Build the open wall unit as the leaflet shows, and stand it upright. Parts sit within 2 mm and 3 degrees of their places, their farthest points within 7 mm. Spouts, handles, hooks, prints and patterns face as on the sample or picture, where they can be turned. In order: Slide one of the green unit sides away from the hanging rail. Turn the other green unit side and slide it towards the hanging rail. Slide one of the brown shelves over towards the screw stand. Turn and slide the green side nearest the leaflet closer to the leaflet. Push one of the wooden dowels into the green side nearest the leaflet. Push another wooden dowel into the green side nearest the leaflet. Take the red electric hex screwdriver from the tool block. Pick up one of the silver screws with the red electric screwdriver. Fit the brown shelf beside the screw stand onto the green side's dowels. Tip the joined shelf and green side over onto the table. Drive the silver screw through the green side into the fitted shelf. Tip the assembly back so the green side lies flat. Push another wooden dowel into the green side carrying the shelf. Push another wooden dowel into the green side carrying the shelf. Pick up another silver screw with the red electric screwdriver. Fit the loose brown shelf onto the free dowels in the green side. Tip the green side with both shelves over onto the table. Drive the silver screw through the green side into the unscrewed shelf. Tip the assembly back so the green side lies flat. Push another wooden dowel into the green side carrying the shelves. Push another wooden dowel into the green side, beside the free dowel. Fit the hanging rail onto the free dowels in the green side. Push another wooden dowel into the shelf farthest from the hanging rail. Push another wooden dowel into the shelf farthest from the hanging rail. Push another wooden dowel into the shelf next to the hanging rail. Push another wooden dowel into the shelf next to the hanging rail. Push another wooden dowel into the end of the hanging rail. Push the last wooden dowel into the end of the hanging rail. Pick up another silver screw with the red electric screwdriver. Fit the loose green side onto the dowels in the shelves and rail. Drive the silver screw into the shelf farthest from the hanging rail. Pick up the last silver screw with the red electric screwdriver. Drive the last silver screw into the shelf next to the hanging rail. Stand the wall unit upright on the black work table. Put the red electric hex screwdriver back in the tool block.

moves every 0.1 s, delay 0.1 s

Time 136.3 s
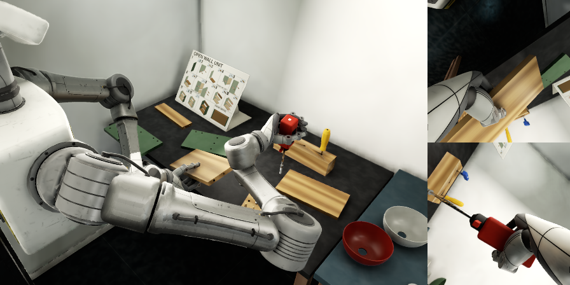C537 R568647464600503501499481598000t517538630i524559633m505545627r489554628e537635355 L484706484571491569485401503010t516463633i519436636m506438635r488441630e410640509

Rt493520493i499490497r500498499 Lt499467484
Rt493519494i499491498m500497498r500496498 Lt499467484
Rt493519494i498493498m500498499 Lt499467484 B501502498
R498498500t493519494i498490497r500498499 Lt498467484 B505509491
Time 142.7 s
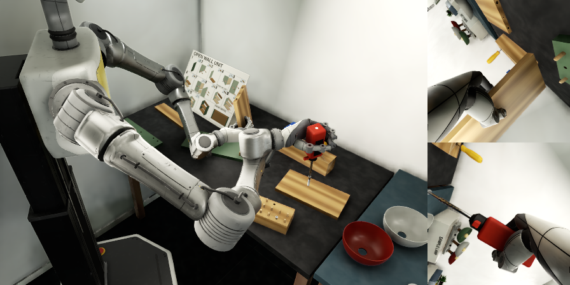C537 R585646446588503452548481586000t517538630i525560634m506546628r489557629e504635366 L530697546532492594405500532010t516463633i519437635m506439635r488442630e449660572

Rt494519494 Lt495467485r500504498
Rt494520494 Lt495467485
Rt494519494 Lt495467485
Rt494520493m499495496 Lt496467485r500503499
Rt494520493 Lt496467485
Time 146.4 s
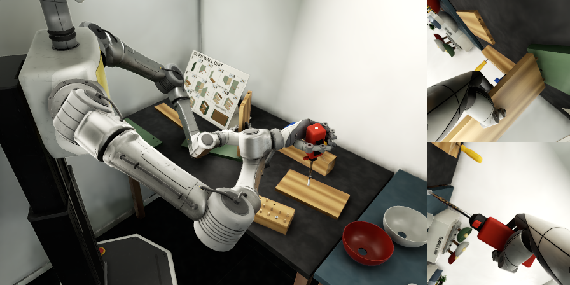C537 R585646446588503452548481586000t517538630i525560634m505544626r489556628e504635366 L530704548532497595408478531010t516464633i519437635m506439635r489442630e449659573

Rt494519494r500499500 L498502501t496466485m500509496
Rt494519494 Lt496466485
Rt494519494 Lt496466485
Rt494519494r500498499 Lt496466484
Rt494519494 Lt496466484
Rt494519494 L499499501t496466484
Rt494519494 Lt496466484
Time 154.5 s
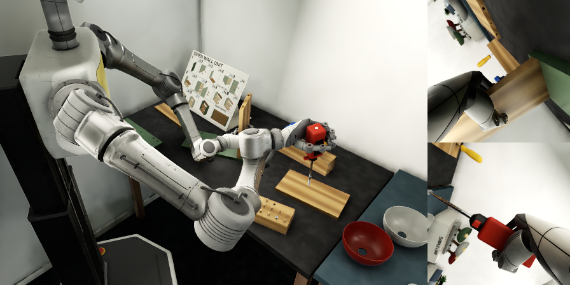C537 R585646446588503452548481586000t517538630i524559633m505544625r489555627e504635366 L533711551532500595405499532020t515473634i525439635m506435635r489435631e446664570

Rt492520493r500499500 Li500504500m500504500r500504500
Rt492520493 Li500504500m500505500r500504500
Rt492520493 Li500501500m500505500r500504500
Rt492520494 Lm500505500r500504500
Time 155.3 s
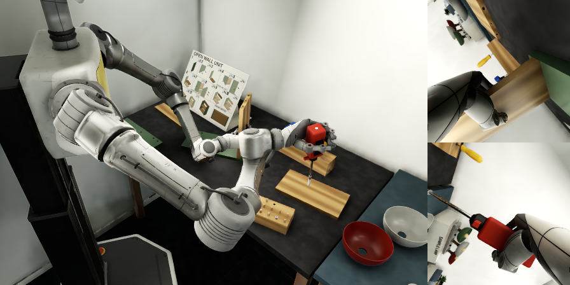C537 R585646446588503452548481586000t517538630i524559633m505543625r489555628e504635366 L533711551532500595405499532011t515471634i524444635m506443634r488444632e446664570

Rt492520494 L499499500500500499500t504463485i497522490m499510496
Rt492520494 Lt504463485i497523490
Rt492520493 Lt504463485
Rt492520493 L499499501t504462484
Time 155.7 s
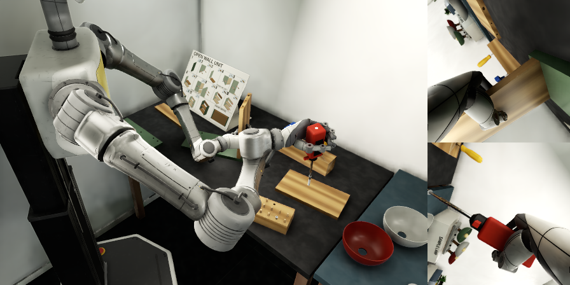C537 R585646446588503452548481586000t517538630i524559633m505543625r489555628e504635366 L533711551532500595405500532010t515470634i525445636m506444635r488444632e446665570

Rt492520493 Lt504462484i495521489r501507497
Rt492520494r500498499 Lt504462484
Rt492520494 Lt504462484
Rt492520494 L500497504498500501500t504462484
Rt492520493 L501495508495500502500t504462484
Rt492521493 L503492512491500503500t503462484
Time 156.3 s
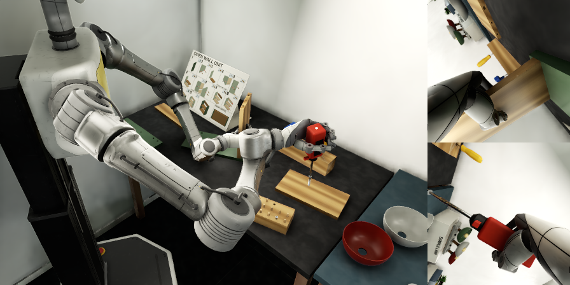C537 R585647446588503452548481586000t517538630i524559633m505543625r488554627e504635366 L533711553532504595405499532010t515470634i525445636m506444635r489444632e446663572

Rt492520493 L504488515487500504500t503462484
Rt492520493 L505486518485500505500t503462484
Rt492520493 L506486520484500506500t503462484r500507496
Rt492520494 L507488521483500506500t503462485m500508496e495479524
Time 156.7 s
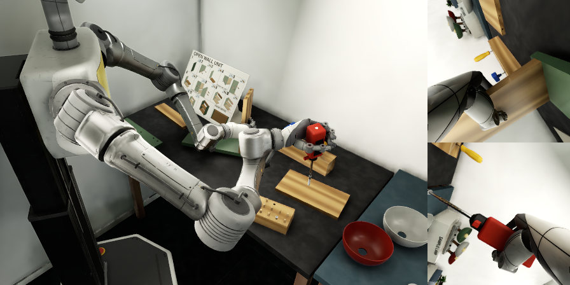C537 R585646446588503452548481586000t517538630i524559633m505543625r488554627e504635366 L535708559531523592405499532010t515470634i525444636m506444635r489444632e444659579

Rt492520494 L507490522483500505500t503463484e494478523
Rt492520493 L507492522483500505500t503462484r500506497e493480521
Rt492520493m500496497r500499500 L506494523483501506500t503463484e492481520
Rt492520493 L506496523482501506500t503463484e492482519
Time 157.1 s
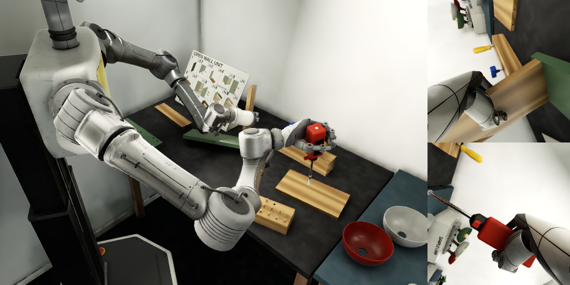C537 R585646446588503452548481586000t517538630i524559633m505543625r488554627e504635366 L539706569528548583405500532010t515470634i525444636m507444635r489444631e440650589

Rt492520494 L507499523482500506500t503463485r500505498e494482516
Rt492520494 L507501522482500506500t503463485
Rt492520494 L506504521483501506500t503462484
Rt492520493 L505506517483501507500t503462484
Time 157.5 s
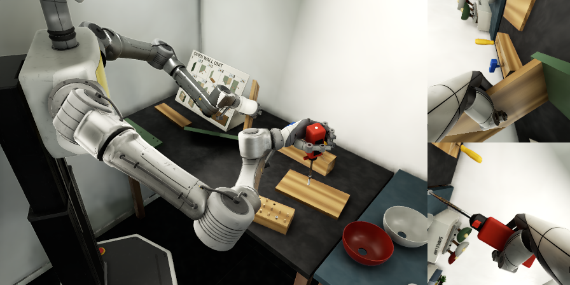C537 R585646446588503452548481586000t517538630i524559633m505543625r488555628e504635366 L542707579522573565405500532010t515470634i525445636m507444635r488444631e436641598

Rt492521493 L503508512482500507500t503462484
Rt492520493 L502510508482500506500t503462484
Rt492520494 L501512507483500506500t503462484m499507496r500506497
Rt492520494 L501510508483500506500t503462485r501507497
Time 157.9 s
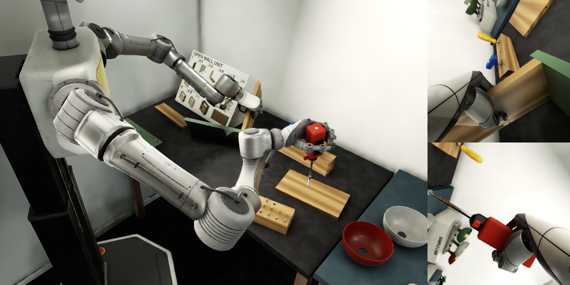C537 R585647446588503452548481586000t517538630i524559633m505543625r488555628e504635366 L543711583515588546405500533010t515470634i525445636m507444635r488443632e435637600

Rt492520494 L501510508483500506500t503462485
Rt492520493 L501512506484500506500t502462485
Rt492521493 L501512505484500506500t502462485m500507497
Rt492520493 L500511503485499505500t502462485r500508496e520484494
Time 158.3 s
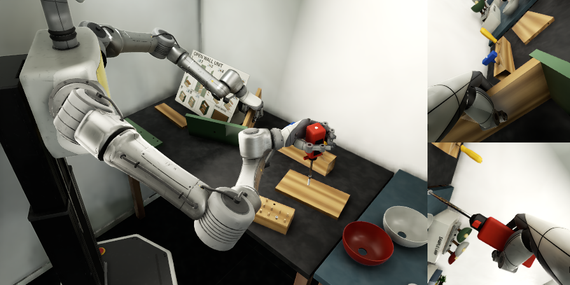C537 R585646446588503452548481586000t517538630i524559633m505543625r488555628e504635366 L544718585507597521406499533010t515471634i525445636m506444635r489443632e438632601

Rt492520493 L500509502488499504500t502462485e521485492
Rt492520493 L499507501492499503500t502462484e521488491
Rt492520494 L499504500494499502500t502462484i495520490e518492491
Rt492520494 L499501499496499502500t502462484
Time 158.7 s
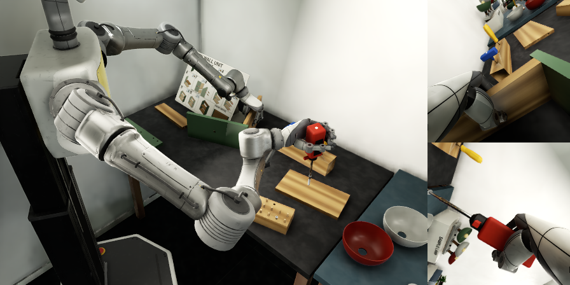C537 R585646446588503452548481586000t517538630i524559633m505543625r488555628e504635366 L544723586501600504405500533010t515471634i525445635m506444635r489443632e445625599

Rt492520493 L498500499497500501500t502462484
Rt492520493 L497502500497500496500t502462484
Rt492520493 L496505500497499490500t502462485
Rt492520493 L495509500496499488500t502462485
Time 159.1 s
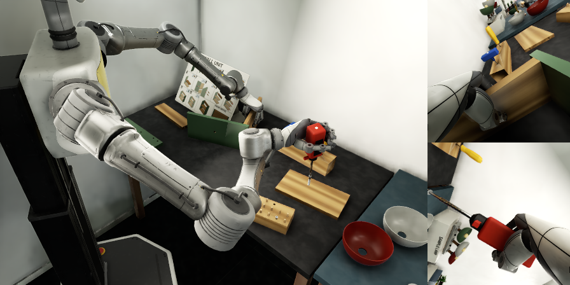C537 R585646446588503452548481586000t517538630i524559633m505543625r488555628e504635366 L545724585505600498406505533010t515470634i524445636m506443635r489443632e446625598

Rt492520493r500498499 L495512500495500488500t502463485
Rt492520493 L495513500497500492500t504462484i495522489m499510494r499506497
Rt492520493i499489496 L496512499499499497500t504463485
Rt492520494 Lt504464485
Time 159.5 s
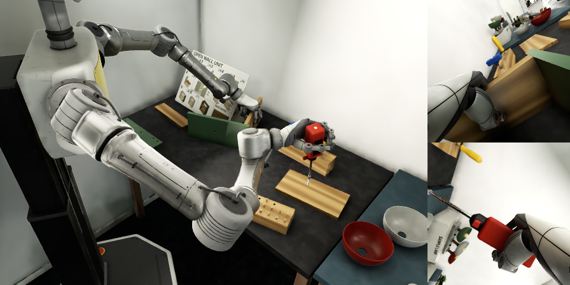C537 R585646446588502452548481586000t517538630i524559633m505543625r488554627e504635366 L545724586520598494408520533010t516468633i525443636m506442635r489441632e441629600

Rt492520494i498490497 Lt504464485
Rt492520494i498492498 L496512499t504464485
Rt492520493i498491497 Lt504464485
Rt492521493i498489496 Lt504464485
Rt492520493 Lt504464485
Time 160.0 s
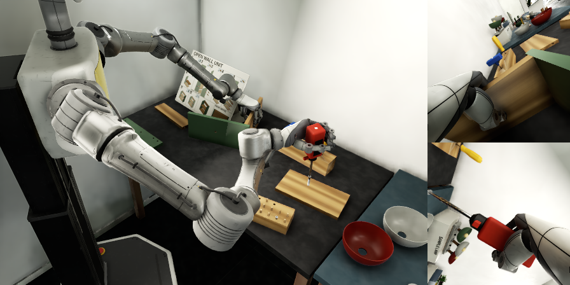C537 R585646446588503452548481586000t517538630i525559633m505543625r488554627e504635367 L545724586520598494408521532010t516468633i526443636m505442635r488441632e439631600

Rt492520493 Lt504464485
R499500506501500502500t492520493 Lt504464485
R497502513504499504500t492520494 Lt504464485
R494505523506498507500t492520494 Lt504464485
R492508532508498509500t492520493 Lt504464485
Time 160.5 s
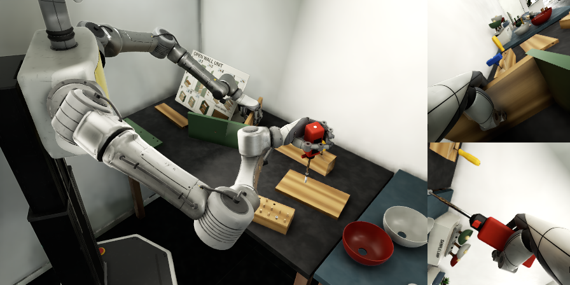C537 R584647449588508453548479585000t517538630i524559633m505543625r488554627e505636368 L545724586520598494408520532010t516468633i526443636m505442635r488441632e439631600

R489510540510498511500t492520493e508512530 Lt504464485
R485511545512498513500t492520493e507513533 Lt504464485
R481511547512499513500t492520494e506514535 Lt504464485
R479511546511499513500t492520494 Lt504464485
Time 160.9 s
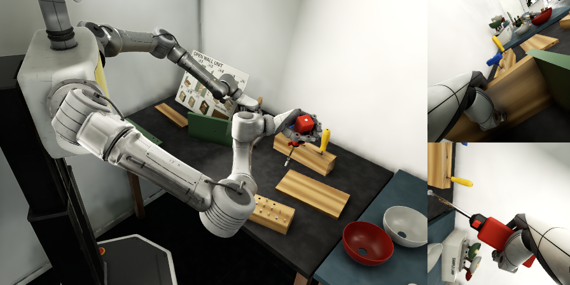C537 R578653467586529458549475583000t517538630i524559633m505543625r488554627e507641380 L545724586520598494407520532010t516468633i526443636m505442635r488441632e439631600

R477511545510499512500t492520493 Lt504464485
R475510544510500511500t492521493 Lt504464485
R475509542509500511500t492520493e499513538 Lt504464485
R477508539508500510500t492520493e498510535 Lt504464485
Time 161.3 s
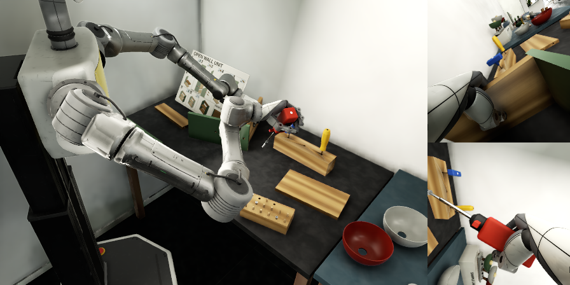C537 R567659486579550464554472580000t517538630i524559633m505543625r488554627e507649396 L545724586520598494408521532010t516468633i526443636m505442635r488441632e439631600

R488515524510501511500t492520493e495511520 Lt504464485
R503529503513502515500t492520493e491514500 Lt504464485
R512544489515504520500t492520493e487517488 Lt504465485
R513555484518506524500t492520493e484521486 Lt504465485
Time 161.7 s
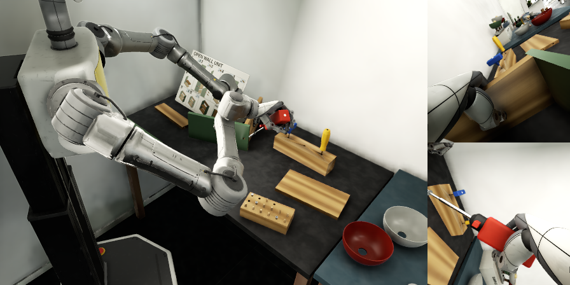C537 R564670494566569472561471573000t517538630i524559633m505543625r488554627e505654404 L545724586520598494408521532009t516468633i526443636m505442635r488441632e439631600

R508561485519508526500t492520493e481523488 Lt504465485
R500564488519509527500t492520493e480523492 Lt504464485
R491563492517511527500t492520493e479523497 Lt504464486
R483562493516513527500t492520493e479523502 Lt504464486
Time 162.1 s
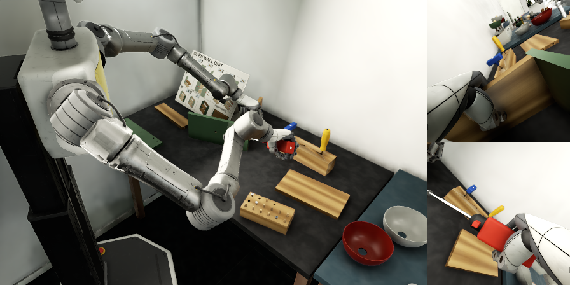C537 R564698490530594488580482558000t517538630i524559633m505543625r488554627e497664400 L545724586520598494408521532009t516468633i526443636m505442635r488441632e439631600

R475559496514515528500t492520493e478523505 Lt504465485
R467554499512516528500t492520493e477522508 Lt504464485
R459547503510518528500t492520493e477521511 Lt504464485
R454541505508519529500t492520493e476520513 Lt504464486
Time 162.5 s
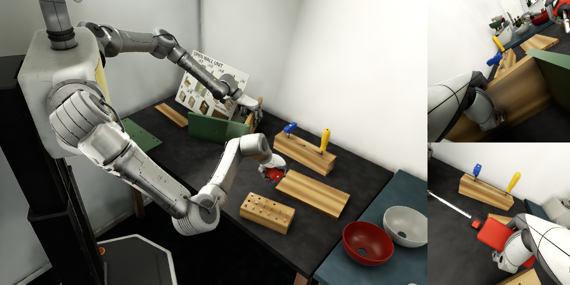C537 R550724489487599505593510536000t517538630i524559633m505543625r488554627e487674402 L545724586520598494408521532009t516468633i526443636m505442635r488441632e439632600

R449532509506520529500t492520493e476518516 Lt504464486
R446522512504521529500t492520493e477516519 Lt504465485
R446511516501521529500t492520493e483511519 Lt504464485
R446501519498521529500t492520493e498502513 Lt504464485
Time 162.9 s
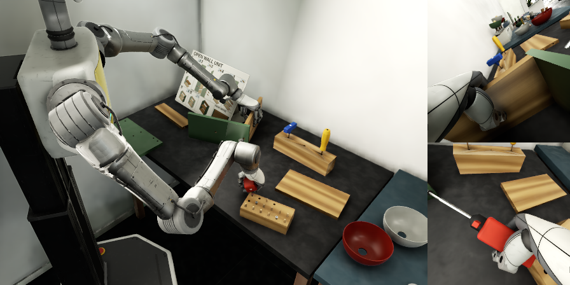C537 R526737494450584523586550509000t517539630i524559633m505543625r488554627e476683408 L545724586520598494408521532010t516468633i526443636m505442635r488441632e439631600

R454493520496518526500t492520493e507496510 Lt504464486
R466488518496514521500t492520493e511493510 Lt504465486
R478486515496511515500t492520493e514490508 Lt504464485
R486488512496507511500t492520493e515489506 Lt504464485
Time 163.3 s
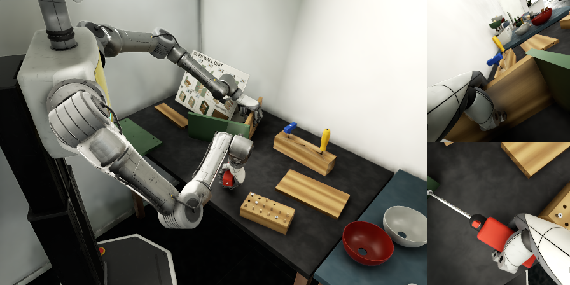C537 R506733502431563535563576486000t517539630i524559633m505543625r488554627e475683412 L545724586520598494408521532010t516468633i526443636m505442635r488441632e439632600

R492490509497505508500t492520493e514490504 Lt504464486
R495492506498503505500t492520493e511492503 Lt504464486
R498494503499502503500t492520494e507495501 Lt504464485
R499497501t492520494e504497501 Lt504464485
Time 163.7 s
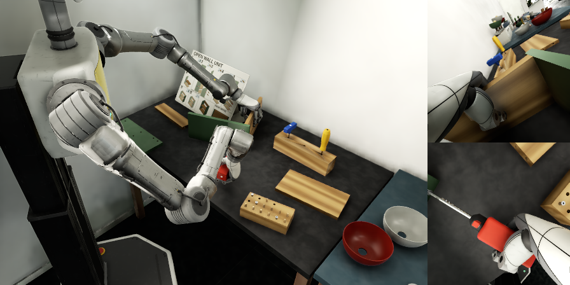C537 R502729506427557538553582478000t517539630i524559633m505543625r488554627e480679414 L545724586520598494408521532010t516468633i526443636m505442635r488441632e439631600

Rt492520493i499490497 Lt504464485
Rt492520493i499491497 Lt504464486
Rt492520493 Lt504464486
R501499500500500499500t492520493i498490496 Lt504464485
Rt492520494i498490497 Lt504464485
Rt492520493 Lt504464485
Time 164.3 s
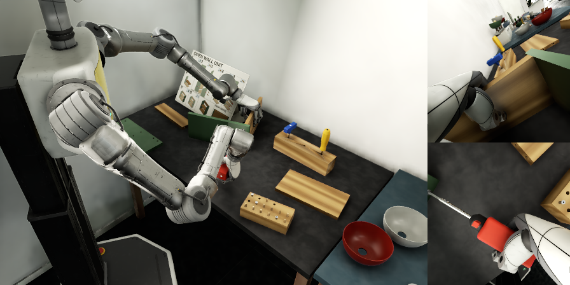C537 R502729506427557538552582477000t517539630i525559632m505543625r488554627e481679414 L545724586520598494408521532010t516468633i526443636m505442635r488441632e439631600

R500499500500500499500t492520493 Lt504464485
Rt492520493 Lt504464485
R501500500t492520493i498489496 Lt504464486
R505501502500499499500t492520493 Lt504464486
R508502504500498499500t492520493 Lt504464485
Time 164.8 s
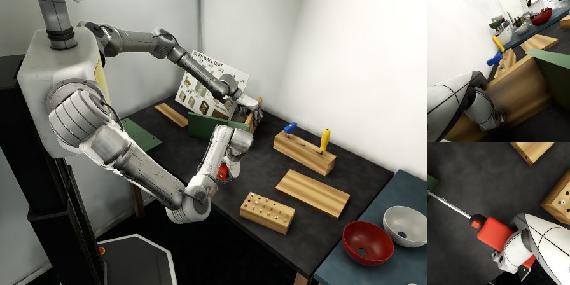C537 R502729506427557538552582477000t517539630i525560633m505543625r488554627e481679415 L545724586520598494408521532010t516468633i526443636m505442635r488441632e439631600

R506503505t492520493e508494507 Lt504464485
R502503504t492520494e509494503 Lt504464485
R501502502t492520494e508494501 Lt504464486
R501501502t492520493e507495502 Lt504464486
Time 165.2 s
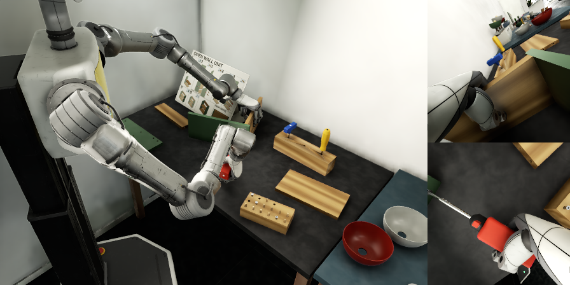C537 R504731508426557536553582478000t517539630i525559633m505543625r488554627e484676417 L545724586520598494408521532010t516468633i526443636m505442635r488441632e439631600

R501500503t492520493i498490497e505496503 Lt504464485
R501500502t492520493 Lt504464485
R502499502t492520493 Lt504464485
R502499502t492520494i499488496 Lt504464486
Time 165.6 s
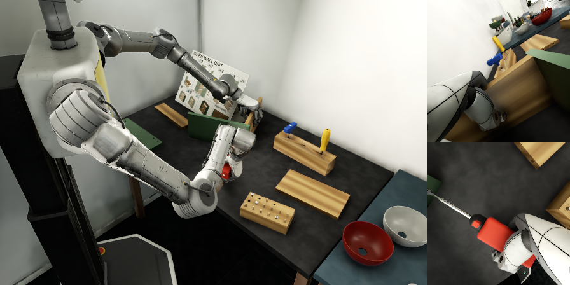C537 R504731510427557536553582478000t517539630i524560633m505543625r488554627e486675417 L545724586520598494408521532010t516468633i526443636m505442635r488441632e439631600

Rt492520494r501499500 Lt504464486
Rt492520493i499490496 Lt504464485
Rt492520493i498491497m500497498 Lt504464485
Rt492520493i498491497 Lt504464485
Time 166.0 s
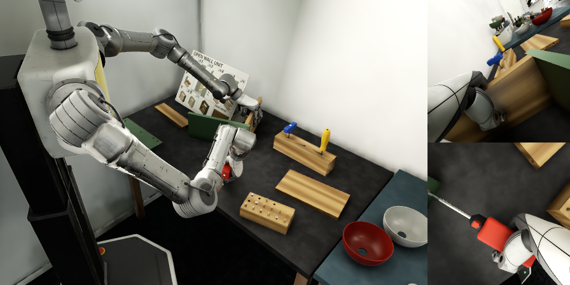C537 R505731510427557537553582478000t517538630i525559633m505543625r489555628e486675418 L545724586520598494407521532010t516468633i526443636m505442635r488441632e439631600

Rt492520493i498490497 Lt504464485
Rt492520493 Lt504464485
R500499500t492520493 Lt504464486
R500499499t492519494 Lt504464486
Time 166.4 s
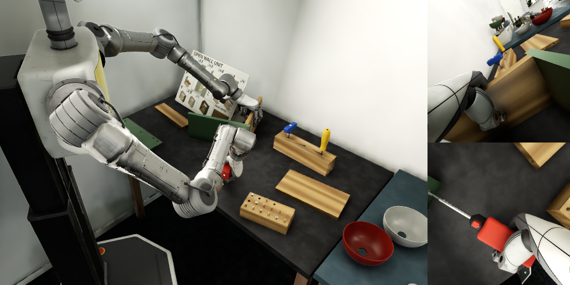C537 R505731510427557537553582478000t517539630i525560633m505543625r489555628e486675417 L545724586520598494407521532009t516468633i526443636m505442635r488441632e439631600

R500498498499499500500t492519494 Lt504464485
R501497498t492520494 Lt504464485
Rt492520493 Lt504465485
Rt492520493 Lt504465486
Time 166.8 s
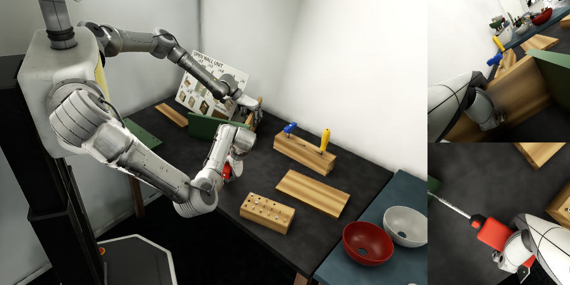C537 R505731509426557536553582478000t517538630i525560633m505543625r489555628e486674418 L545724586520598494407521532009t516468633i526443636m505442635r488441632e439631600

R501499501t492520493 Lt504465486
R501499502t492520493 Lt504465486
R501499502t492520493 Lt504465486
Rt492519494 Lt504465486
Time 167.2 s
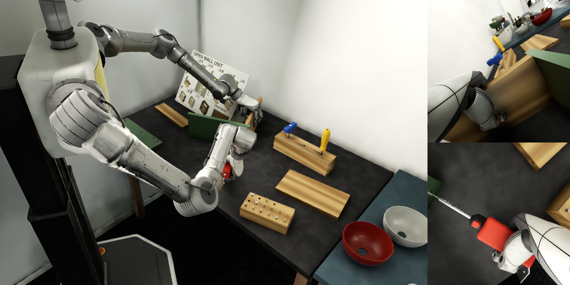C537 R505731510426557536553582478000t517539630i525560633m505543625r489555628e486674418 L545724586520598494407521532009t516468633i526443636m505442635r488441632e439631600

R500500501t492519494 Lt504465486
Rt492520494 Lt504465486
Rt492520493 Lt504465486
R501499499t492520493 Lt504465486
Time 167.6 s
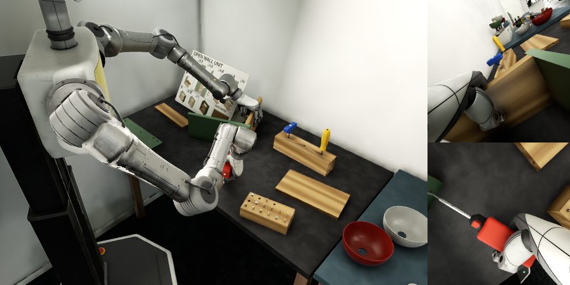C537 R505731510426557536553582478000t517538630i525560633m505543625r489555628e486674419 L545724586520598494407521532009t516468633i526443636m505442635r488441632e439631600

Rt492520493 Lt504465486
Rt492520494 Lt504465486
R501500499t492519494 Lt504465486
R502500499t492520494 Lt504465486
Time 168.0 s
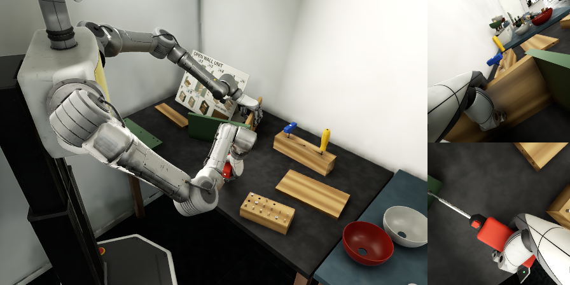C537 R505731510426557536553582478000t517538630i525560633m505543625r489555628e486674419 L545724586520598494407521532009t516468633i526443636m505442635r488441632e439631600

Rt492520493 Lt504465486
Rt492520493 Lt504465486
Rt492520493 Lt504465486
Rt492519494 Lt504465486
R500500500t492519494 Lt504465486
R500501501t492520494 Lt504465486
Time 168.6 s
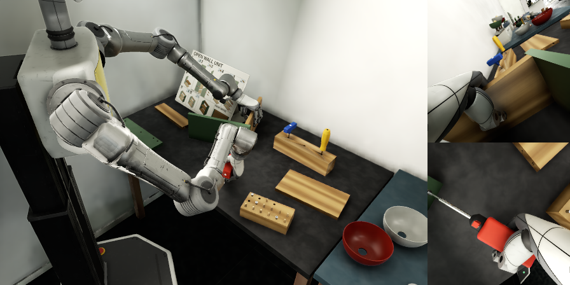C537 R506731510426557536553582478000t517539630i525560633m505543625r489555628e486674419 L545724586520598494407521532009t516468633i526443636m505442635r488441632e439632600

R500502502t492520494 Lt504465486
R500501503t492520494 Lt504465486
R501501503t492520493i498490497 Lt504465486
R502501503t492520493 Lt504465486
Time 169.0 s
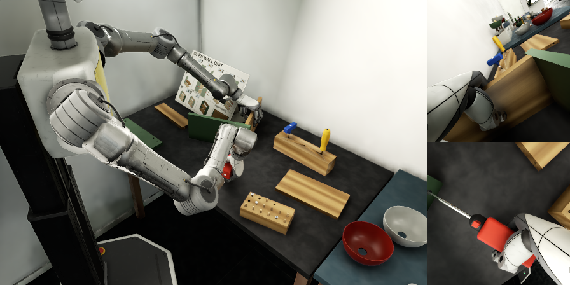C537 R506732511426557536553582478000t517538630i525560633m505543625r489555628e486674420 L545724586520598494407521532009t516468633i526443636m505442635r488441632e439632600

R502500503t492520493i498489496 Lt504465486
R502499504t492519494 Lt504465486
R502499504t492519494 Lt504465486
R502499504t492520494i498490497 Lt504465486
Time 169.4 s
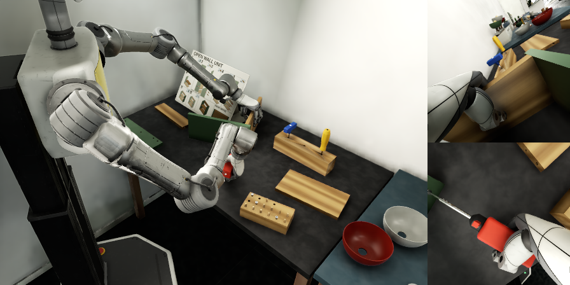C537 R506732512426557536553582478000t517539630i525559633m505543625r489555628e486673421 L545724586520598494407521532009t516468633i526443636m505442635r488441632e439632600

R501499504t492520494i498491497r500498499 Lt504465486
R501499502t492520493 Lt504465486r501507497
Rt492520493i498489496 Lt504465486
Rt492520493i498489496 Lt504465486
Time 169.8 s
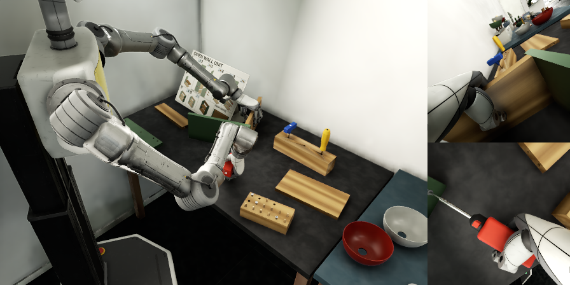C537 R507732514426557536553582478000t517539630i524559633m505544625r489554627e487673423 L545724586520598494407521532009t516468633i526443636m505442635r489441632e439631600

Rt492519494 Lt504465486
Rt492519494i499490497 Lt504465486
R500499501t492520494 Lt504465486
R501499502t492520494 Lt504465486
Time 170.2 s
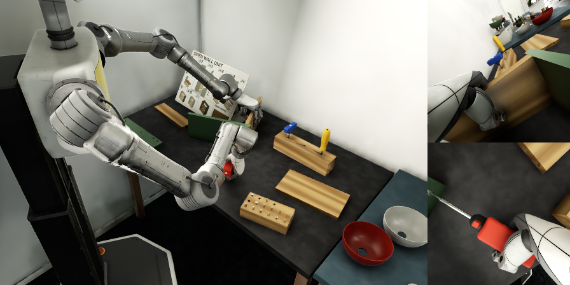C537 R507732514426557536553582478000t517538630i524559633m505543625r489554627e487673423 L545724586520598494407521532009t516468633i526443636m505442635r489441632e439631600

R502499503t492520493i498490497 Lt504465486
R502499504t492520493r500499500 Lt504465486
Rt492520493i498489496 Lt504465486
R500498503t492520494i498488496 Lt504465486
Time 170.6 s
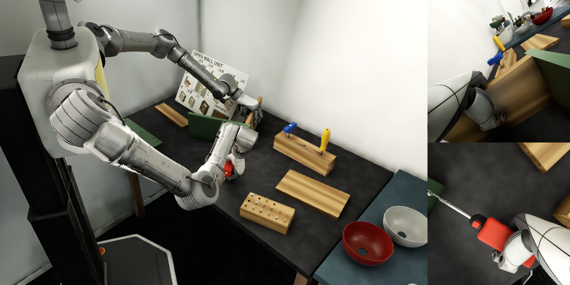C537 R507733514427557536553582478000t517539630i524560633m505543625r489555627e487673423 L545724587520598494407521532009t516468633i526443636m505442635r489441632e439631600

R501498503499499500500t492520494 Lt504465486
R501498504t492520493i499490497r500498499 Lt504465485
Rt492520493 Lt504465485
R501499503t492520493 Lt504465486
